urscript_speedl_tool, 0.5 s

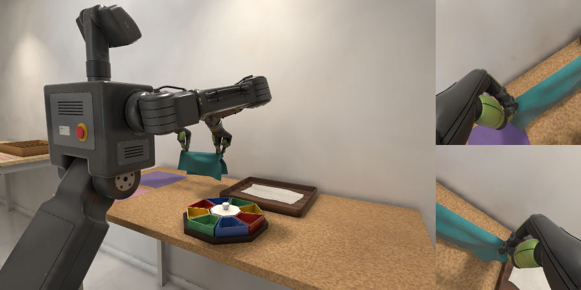R 6 210 1189, -1 100 7, 52 -6 85, 0, tips 14 51 120, 22 43 123, 6 58 125, -10 43 56, -22 42 51. L -160 211 1294, 8 100 1, -53 5 -84, 0, tips 17 -37 123, 22 -44 124, 6 -46 125, -10 -43 56, -22 -41 51. Base. Camera 386, 0 14 99, 100 -1 0

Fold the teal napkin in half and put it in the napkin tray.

speedl(in_tool([0.000, -0.006, 0.070, 0.03, 0.00, 0.00]), a=5) # right
rq_move(255) # right
set_thumb([0.000, 0.000, 0.000]) # right
set_index([0.000, 0.000, 0.000]) # right
set_middle([0.000, 0.000, 0.000]) # right
set_ring([0.000, 0.000, 0.000]) # right
set_little([0.000, 0.000, 0.000]) # right
speedl(in_tool([-0.008, 0.006, 0.069, -0.04, 0.00, 0.00]), a=5) # left
rq_move(255) # left
set_thumb([0.000, 0.000, 0.000]) # left
set_index([0.000, 0.000, 0.000]) # left
set_middle([0.000, 0.000, 0.000]) # left
set_ring([0.000, 0.000, 0.000]) # left
set_little([0.000, 0.000, 0.000]) # left
set_base([0.000, 0.000, 0.000])
